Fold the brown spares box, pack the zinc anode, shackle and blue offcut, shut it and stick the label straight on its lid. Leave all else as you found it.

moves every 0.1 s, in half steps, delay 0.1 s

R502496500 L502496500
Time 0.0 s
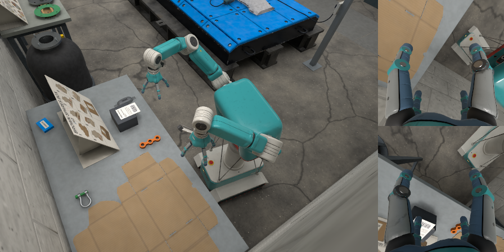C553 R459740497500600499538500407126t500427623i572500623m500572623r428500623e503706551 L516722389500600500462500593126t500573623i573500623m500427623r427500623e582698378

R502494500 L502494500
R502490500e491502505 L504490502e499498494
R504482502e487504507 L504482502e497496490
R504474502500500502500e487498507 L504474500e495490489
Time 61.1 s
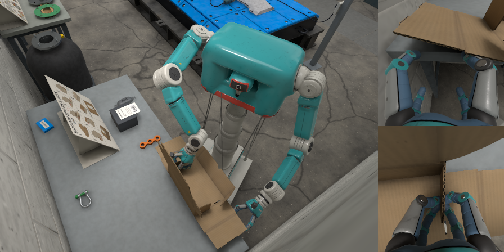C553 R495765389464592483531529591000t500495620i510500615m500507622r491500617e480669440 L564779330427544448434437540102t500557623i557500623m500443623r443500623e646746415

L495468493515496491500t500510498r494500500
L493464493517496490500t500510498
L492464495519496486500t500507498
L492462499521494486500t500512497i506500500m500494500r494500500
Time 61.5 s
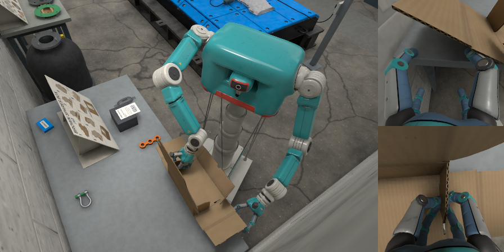C553 R495765389464592483531529591000t500495620i511500616m500507622r491500617e480668440 L564772329431552450429438533114t500565623i563500623m500437624r438500623e643746414

Rt500524480i473500480 L493464505521494486500
L496462516524494484500t500508498
L500460524526492480500t500504499i502500500m500498500r498500500
L499462526526492482500t500504500i504500500m500496500r496500500
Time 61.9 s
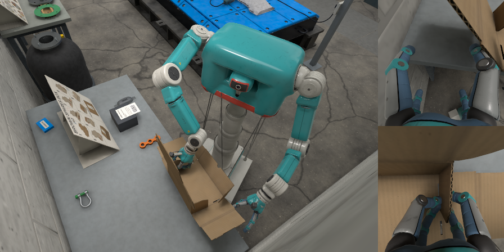C553 R495765390464592483531529591000t500495620i511500617m500507622r491500616e480668440 L564764331440567457421442520126t500573622i569500623m500432623r432500623e639744410

L495468526524494484500t500502500r496500500
L493478529519496486500t500501501
L489486533517498490500t500499500e489494489
L487492535515498491500
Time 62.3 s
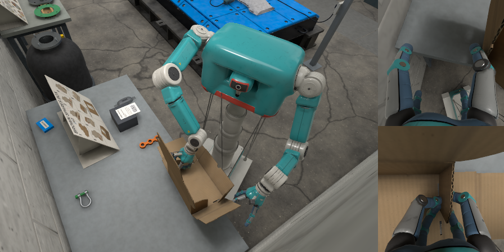C553 R495765389464592483530529591000t500495620i511500617m500507622r491500616e480669440 L564758339452581467413450505126t500572623i573500623m500427623r427500623e634742405

L485494529513498493500
L477496512
L469498493500502502500
L466498483497502506500
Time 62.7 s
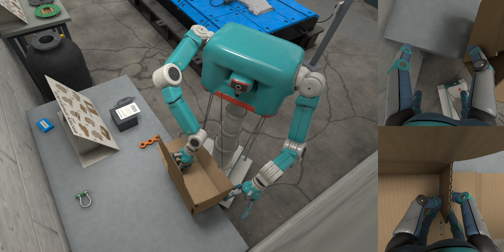C553 R495765389464592483530529591000t500495620i511500617m500507622r491500616e480669440 L561756344455585473412453500126t500570624i573500623m500427623r427500623e631742404

R502528504504498496500 L466498481497500506500t500502500
L468498481497500506500
R501528506 L470498483496500504500t500501500
L481498488498500502500
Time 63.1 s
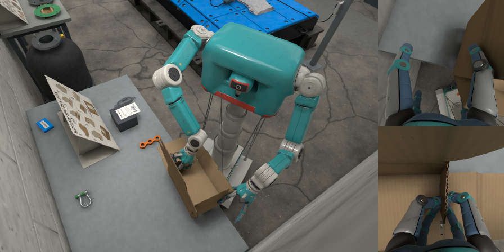C553 R495765389465592483529528591000t500495620i511500617m500507622r491500616e480669440 L554756340451583471414450501126t500571624i573500623m500427623r427500623e627740403

hold
hold
hold
R501530506 L492480497493508505500
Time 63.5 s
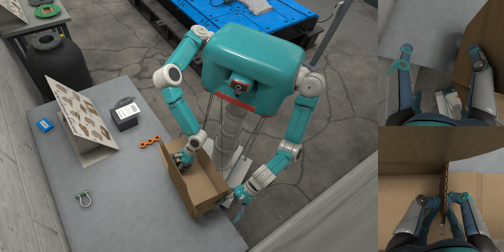C553 R495765389465592483529528591000t500495620i511500617m500507622r491500616e480669440 L552756339451582470414449502126t500571624i573500623m500427623r427500623e625740402

R501532506 L486460495487514511500t500502499
R501534506 L485454492485516515500
R502536504 L483454492483518514500t500498500i496500500m500504500r506500501
L476468502477522506500t500489500i488500500m500512500r515500501e513496491
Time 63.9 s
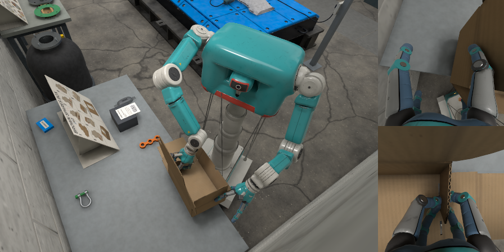C553 R495765389464592483530529591000t500495620i511500617m500507622r491500616e480669440 L549749339443576469418444513126t500571624i573500623m500427623r425500622e626739401

L469482513474528497500
L464494519477532484500t500492501i493500502m500508502r512500504
L464506519483534470500t500484501i471500501m500528501r533500503
L469528513491530465500t500477499i459500497m500541497r545500499
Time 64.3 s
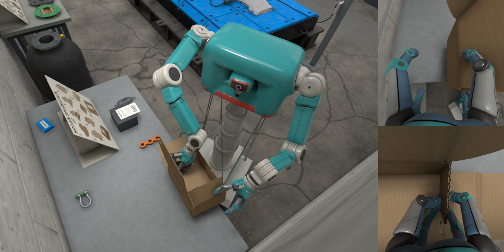C553 R495765389464592483530529591000t500495620i511500617m500507622r492500616e480669440 L544743341439573468422454542102t500555625i561500624m500440625r434500623e627736396

R501536506 L476546502502522464500t500487499i471500498m500529498r535500499
L484550494510512461500t500491498i485500495m500515495r526500495
L491550493516504463500t500498498i503500498m500497498r508500496
L495540493512500475500t500503499i513500500m500487500r496500499
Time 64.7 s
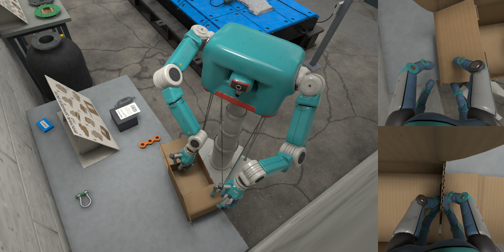C553 R495765388464592483529528591000t500495620i510500617m500508622r491500617e480669440 L540750342454586477420472553054t500540624i528500623m500473623r463500624e621731391

L499524494t500504500m500486502
Lt500497500i501500500m500498500r503500500
Lt500489499i491500499m500508499r510500499
L498510496498502498500t500489499i490500499m500510498
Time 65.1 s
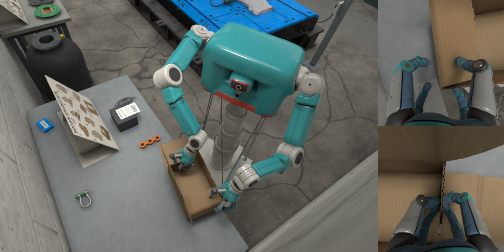C553 R495765388464592484529528591000t500495620i510500617m500508622r491500617e481669440 L540754342462591482418477552067t500542623i538500623m500462623r461500623e618728389

L501506492492518497500t500493500i497500500m500504500r506500499
L503498488486534495500t500499500i506500501m500494501r499500500
L503496486480542494500t500504500i512500501m500489501r495500500
L501496486478544496500m500490501r494500500
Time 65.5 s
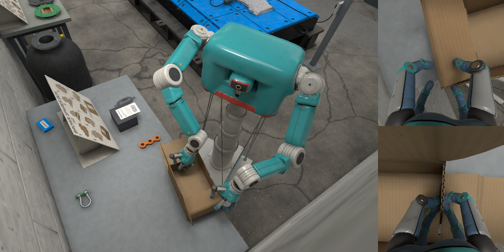C553 R495765388464592484529528592000t500495620i510500617m500508622r491500617e481669440 L539753342460590482426480565056t500538623i531500622m500469622r464500623e619727388

L499496486478544498500t500503500r496500500
L497496486476542500500r498500500
L493496487476542498500
L489496491476542496500m500499500r501500500e513484485
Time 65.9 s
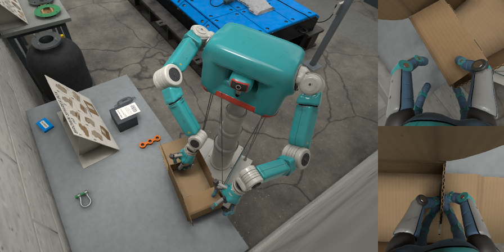C553 R495765388464592484529528591000t500495620i510500617m500508622r491500617e481669440 L539752339455587480452495587071t500543623i541500623m500459623r456500623e623726385

L485498490474542495500t500498500r502500500
L481498492474542495500
L477502494474540495500t500497500
L473506493474540495500t500496500
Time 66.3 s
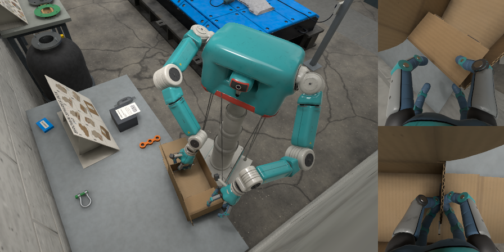C553 R495765389464592484529528591000t500495620i510500617m500508622r491500617e481669440 L535750338450584479486516598072t500544623i541500623m500459623r458500623e624721381

L469510493473540493500
L469512493473538493500t500495500i496500500m500504500r504500500
L472518495478532494500t500495500i495500500m500505500r505500500
L477526494485522492500t500495500m500505500r505500500
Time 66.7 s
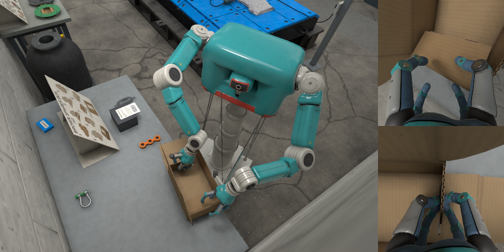C553 R495765389464592484529528591000t500495620i510500617m500508622r491500617e481669440 L530750338447582478513533594070t500542623i541500623m500459623r459500623e622719380

L482534494491512493500t500495500i496500500m500505500r505500500
L486540495497506494500t500491500i493500500m500507500r508500500
L487540493501504492500t500488500i490500500m500505500r511500500
L487534491503502490500t500495500i496500500m500505500r505500500
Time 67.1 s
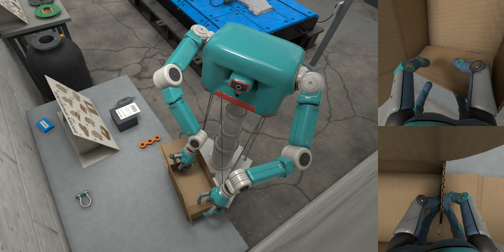C553 R495765389464592484529528591000t500495620i510500617m500508622r491500617e481669440 L526756338449583479526539589058t500537623i535500623m500465623r465500623e618719380

L491520493t500495500i496500500m500505500r505500500
Lt500501500i496500500m500505500r505500500
Lm500505500
Li496500500m500505500r505500500
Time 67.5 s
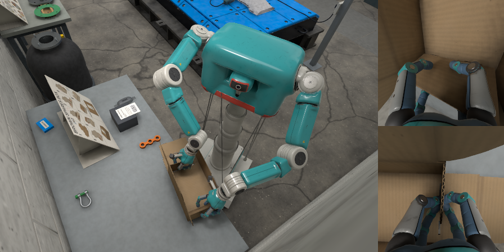C553 R495765388464592484529528591000t500495620i510500617m500508622r491500617e481669440 L524761337452586480528536589046t500531623i529500623m500471623r472500623e614718380

Li496500500m500505500r505500500
Li496500500m500505500r505500500
Li496500500m500505500r505500500
Li496500500m500506500r500500499
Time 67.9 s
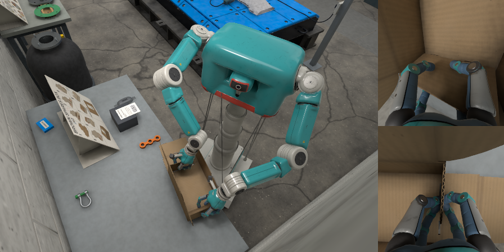C553 R495765388464592484529528591000t500495620i510500617m500508622r491500617e481669440 L524761337452585480528536589042t500532623i524500623m500476623r477500624e614718381

Li499500500m500501499r502500499
Lt500487496i483500492m500518491r519500491
Lt500475489i468500479m500533478r535500478
Lt500468482i460500467m500540466r541500466
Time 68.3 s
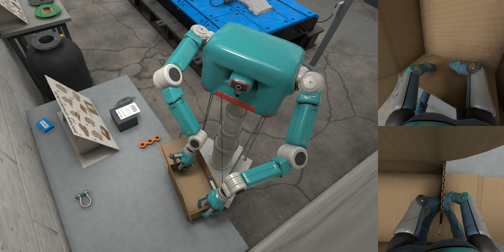C553 R495765388464592484529528591000t500495620i510500617m500508622r491500617e481669440 L525761336452585480528537589031t500526622i519500622m500482622r482500622e614718381

L494500503t500479487i467500473m500533472r534500471
Lt500488492i469500475m500530474r531500473
hold
hold
R500524504500504500500t500522482i476500482m500466467r522500483 L494498503
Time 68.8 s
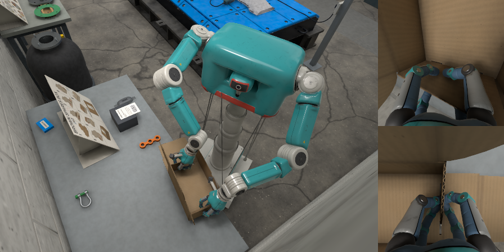C553 R495765388464592484530528591000t500495620i510500617m500508622r491500617e481669440 L525761336452585479528537588012t500513616i514500619m500488619r489500619e614718380

R498510500498510504500t500506494i490500495m500484486r508500496 L494498501
R497492494497514508500t500486502i509500504m500509499r490500505 L496498500
R493472491495516512500t500488503i508500506m500510501r491500507 L498496498
R497458494493512511500t500478503i519500506m500521502r480500507
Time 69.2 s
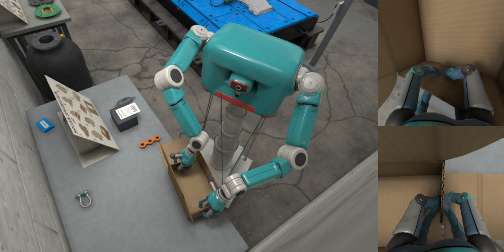C553 R495765388460590486534529589003t500492620i510500618m500508621r491500617e483669439 L525762336452585480528537589012t500514616i514500619m500488619r489500619e614718380

R506454501495504508500t500478502i522500504m500526502r477500504e513468495 Lt500490494i471500478m500528477r528500477
R515442512498492504500t500482501i519500501m500520501r481500501e504446502 Li471500477m500529476r529500476
R520428518500482504500t500502500i497500500m500497500r503500500 Lt500488492i469500474m500530473r530500473
R523436510497474506500t500506500i493500499m500495500r507500499 Lm500530474
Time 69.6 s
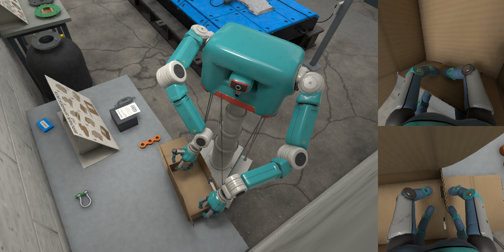C553 R496754387454587483535535587052t500467624i531500624m500532623r468500624e485661439 L525761335452586480528536589012t500514617i514500619m500488619r489500619e614717380

R523452492495466508500i493500499r507500499
R520472476493454511500t500506499i494500499m500494499r507500499
R520484464491446513500t500506500i495500500m500494500r506500500
R518490456491442513500t500506500r505500500
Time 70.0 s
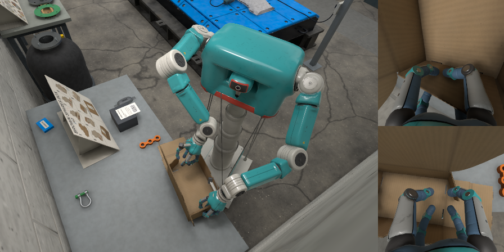C553 R501744386455583468508539592040t500473623i525500623m500527623r475500623e485651440 L525761335452586480528536589012t500514616i514500619m500488619r489500619e614718380

R519490454490442515500t500505500i495500500m500495500r505500500
R518490456488442515500t500505500i495500500m500495500r506500500e506494499
R518490456488440515500t500505500i495500500m500495500e502494500
R518490456489440513500t500505500i495500500m500495500r506500500
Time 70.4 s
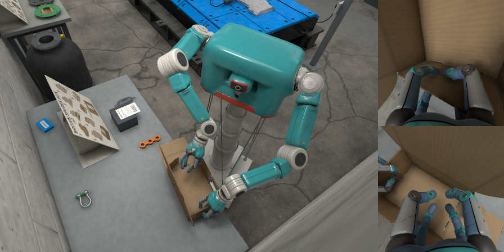C553 R505741375465575444464544582026t500481623i520500623m500520623r481500623e487650440 L525761335452586480528536589012t500514616i514500619m500488619r489500619e614718380

R517490453489442513500t500505500i495500500m500495500r506500500
R515490453488442515500t500505500i495500500m500494500r506500500
R517490453488442515500t500505500i495500500m500494500r506500500
R517490453491442513500t500505500i494500500m500494500r506500500
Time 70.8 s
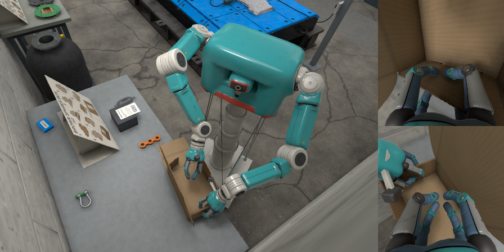C553 R509739364486567427427543554015t500487623i514500623m500515624r488500624e485650440 L525761335452586480528537589012t500514616i514500619m500488619r489500619e614717380

R517490453491442513500t500505500i494500500m500494500r506500500
R515492449489446513500t500505500i494500500m500494500r507500500
R511498449491454511500t500506499i494500499m500494499r505500499
R507506446495472506500t500503498i496500498m500496498r505500497
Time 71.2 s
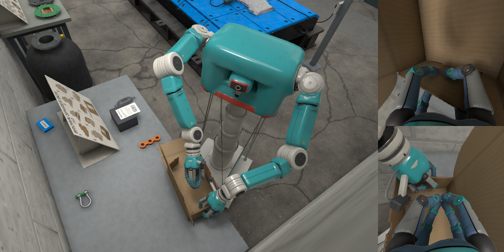C553 R513738351515561422407535510004t500492624i508500624m500509624r493500625e482658440 L525761335452586480528537589012t500514616i514500619m500488619r489500619e614717380

R506512440t500506497i492500496m500491496r510500495
R504516440i492500496
R502518440m500492496
R499516444
